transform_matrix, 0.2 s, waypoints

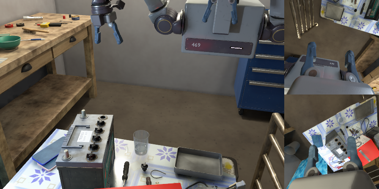R 337 -375 441, -6 13 -99, 19 97 12, 72. L 310 -22 526, 0 0 -100, 0 -100 0, 72. Base. Camera 1138 -69 699, -85 -20 -48, -23 97 1
right matrix: -0.980 0.189 -0.063 0.337 0.179 0.975 0.132 -0.375 0.087 0.118 -0.989 0.441; gripper: 0.072
left matrix: 1.000 0.000 0.000 0.310 0.000 -1.000 0.000 -0.022 0.000 0.000 -1.000 0.526; gripper: 0.072
base: 0.000 0.000 0.000

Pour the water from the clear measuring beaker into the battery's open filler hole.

right matrix: -0.854 0.510 -0.105 0.332 0.440 0.814 0.380 -0.365 0.279 0.278 -0.919 0.372
